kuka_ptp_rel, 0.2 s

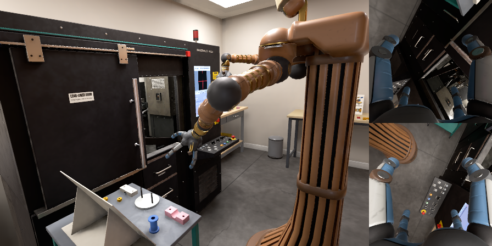R joints 57 100 -81 114 -70 84 -101, 608 -202 1354, -1 21 -98, 93 -35 -8, 195, tips 0 -110 179, 109 0 179, 0 109 179, -109 0 179. L joints 91 84 -128 133 11 -41 -19, 570 383 1057, 70 -11 -71, 16 99 0, 195, tips 0 110 179, 110 0 179, 0 -110 179, -110 0 179. Torso joints 530. Base. Camera -203 1255 1492, 63 -74 -22, -77 -64 -5

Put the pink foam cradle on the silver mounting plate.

R: PTP_REL {A1 0.54, A2 -1.22, A3 -1.26, A4 0.74, A5 3.42, A6 -4.60, A7 1.51}
